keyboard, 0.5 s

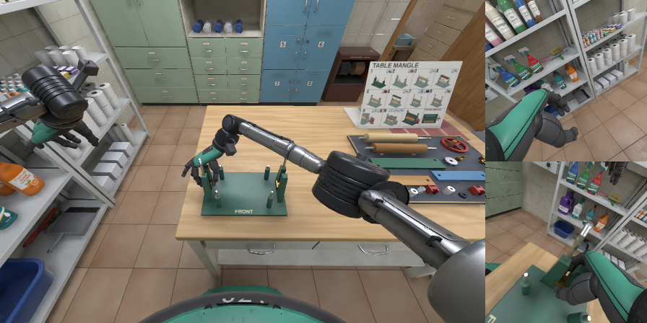R -119 513 356, 3 96 -26, -100 1 -8, 22, tips 21 30 125, 23 68 126, 3 66 124, -15 134 108, -39 124 85. L -418 324 349, -6 97 24, 99 9 -9, 33, tips 19 -24 125, 21 -72 125, 4 -73 125, -16 -134 108, -39 -123 85. Base. Head 0 46. Camera 580, 0 75 66, 100 0 0

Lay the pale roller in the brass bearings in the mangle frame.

R> z11 thumb -1 -19 3 index -1 11 1 middle 0 11 2
